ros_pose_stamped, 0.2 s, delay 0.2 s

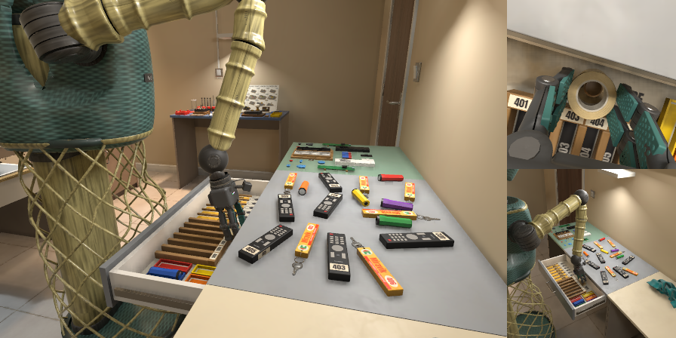R 514 -199 749, 26 -3 -97, -16 -99 -1, 54. Base. Camera 661 -1015 1214, -10 94 -31, 99 10 -1
pose: {position: {x: 0.5140, y: -0.1987, z: 0.7490}, orientation: {x: 0.988, y: -0.081, z: 0.131, w: 0.005}}
gripper: {position: 0.0538}
base: {forward: 0.0000, left: 0.0000, turn_left: 0.000}

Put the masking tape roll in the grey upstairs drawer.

pose: {position: {x: 0.5164, y: -0.1991, z: 0.7387}, orientation: {x: 0.988, y: -0.081, z: 0.133, w: 0.005}}
gripper: {position: 0.0508}
base: {forward: 0.0001, left: 0.0000, turn_left: 0.000}
